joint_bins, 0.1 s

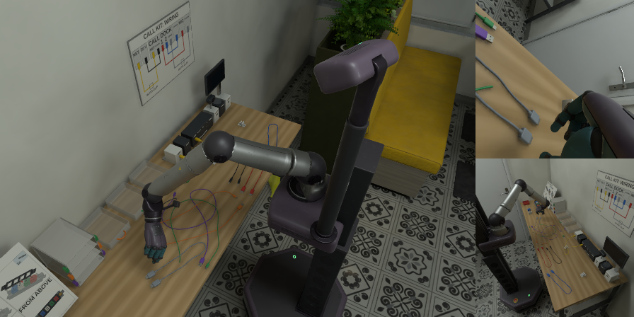R joints -38 63 -11 73 -112 -64 9, 474 428 906, 22 44 -87, -88 48 2, 17, tips 15 24 124, 15 69 125, 7 43 74, -10 41 66, -21 39 60. Torso joints 765. Base. Camera -113 883 2112, 32 -62 -72, -89 -46 0

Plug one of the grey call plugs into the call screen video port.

127 132 128 122 127 127 129 44 128 128 128 128 128 128 128 128 128 128 128 128 128 128 128 128 128 128 128
